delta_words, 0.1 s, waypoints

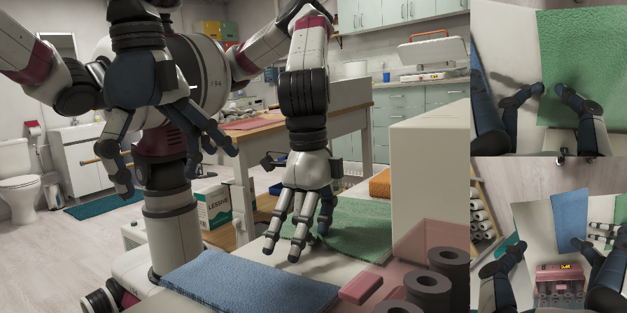R -105 101 430, -1 100 0, 73 0 69, 72, tips 0 -46 145, 23 103 129, 0 44 147, -23 103 129. L 107 262 568, 1 100 1, 69 -2 72, 19, tips 0 19 145, 23 -101 131, 0 -18 146, -23 -101 131. Camera 1103, -2 20 98, 99 12 0

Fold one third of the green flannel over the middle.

R right 0 close 1t500500500i500500500m500500500r500500500 L right 0 tipnear 1 tipleft 1 open 3t500502500i500498498m500500500r500498498
